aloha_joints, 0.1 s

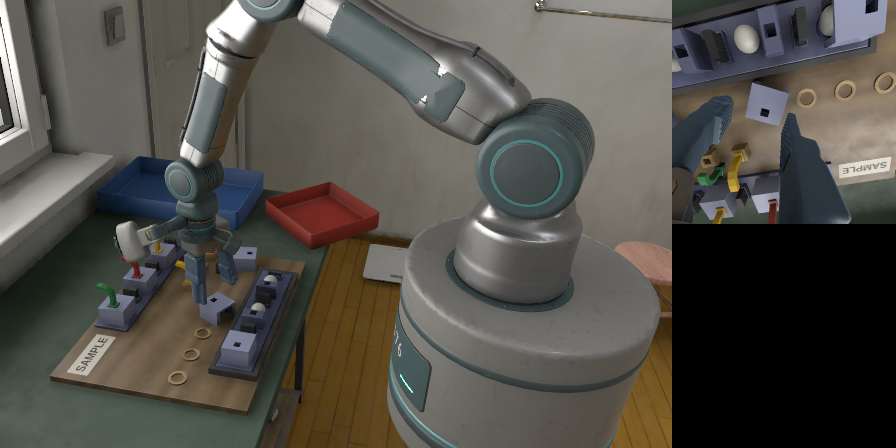R joints 39 60 99 1 21 9, 452 -340 73, 0 1 -100, 76 65 0, 61. Torso joints 349. Base. Camera 436 630 777, -21 -85 -49, -98 20 7
[0.682, 1.053, 1.732, 0.015, 0.362, 0.163, 0.68, 0.349, 0.000, 0.000, 0.000]

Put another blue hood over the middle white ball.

[0.681, 1.057, 1.733, 0.013, 0.354, 0.163, 0.68, 0.349, 0.000, 0.000, 0.000]
